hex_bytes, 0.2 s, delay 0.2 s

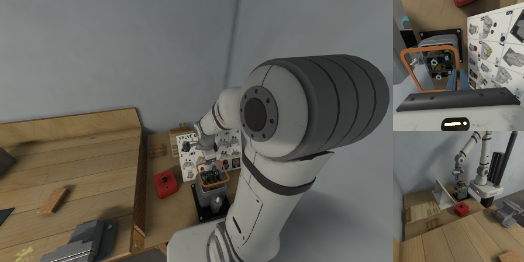R 61 538 407, 13 99 5, -26 -2 97, 6. Base. Camera 785, 0 64 77, 100 0 0

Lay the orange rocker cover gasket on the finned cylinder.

8107F18A6800800800FF5800800800
